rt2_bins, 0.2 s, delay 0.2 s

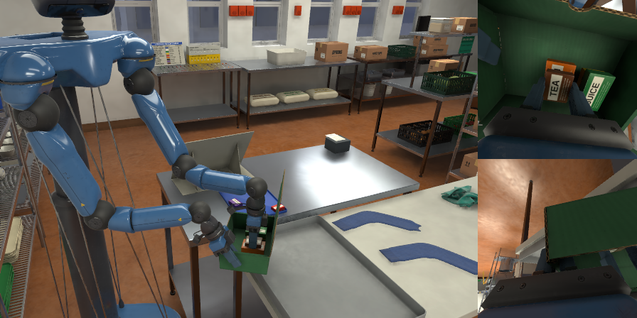R 588 34 88, 55 15 -82, -27 96 0, 13. L 596 162 91, 0 -1 -100, -26 97 -1, 46. Base. Camera 1000 -836 927, -39 82 -42, 90 43 2

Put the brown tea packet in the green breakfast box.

0 128 128 128 128 128 128 235 128 128 128 128 128 128 145 128 128 128
